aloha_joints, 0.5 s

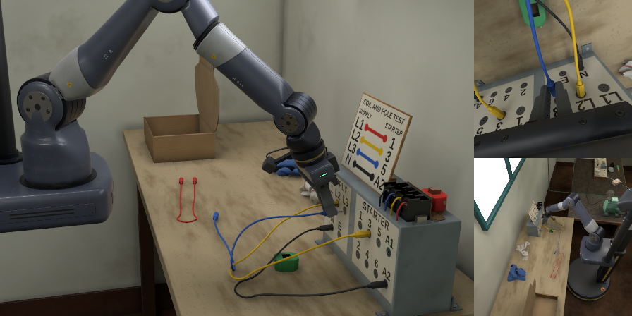R joints 28 53 76 19 33 -41, 598 -245 129, 37 0 -93, 3 100 2, 11. Torso joints 556. Base. Camera 93 -1364 643, 25 91 -32, 97 -26 1
[0.495, 0.933, 1.319, 0.335, 0.579, -0.719, 0.10, 0.556, 0.000, 0.000, 0.000]

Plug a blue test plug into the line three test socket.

[0.491, 0.935, 1.317, 0.336, 0.577, -0.718, 0.00, 0.556, 0.000, 0.000, 0.000]
